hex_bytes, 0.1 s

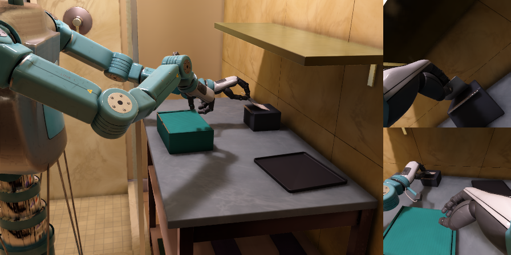R 22 378 1235, -22 75 62, 97 22 7, 12, tips 15 33 124, 21 60 125, 4 60 125. L 214 403 1458, 76 63 16, -62 78 -13, 0, tips 15 -45 121, 20 -54 124, 4 -55 124. Base. Camera 526, 0 34 94, 100 -1 0

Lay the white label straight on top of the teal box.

800800800800800800E0D8008008008008008008008008007FD76D7BA85E7F9806FFF800800800800800800800800800800800800
